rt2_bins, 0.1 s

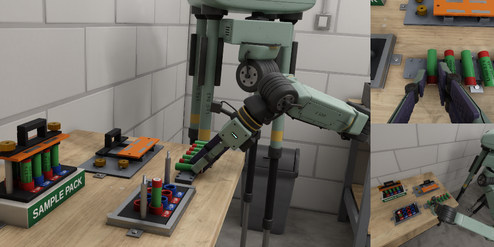R 631 -254 834, -24 -60 -76, -93 36 0, 20. Base. Camera 1518 -432 1165, -96 15 -25, 14 99 6

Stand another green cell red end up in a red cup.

0 128 128 128 128 128 128 229 128 128 128
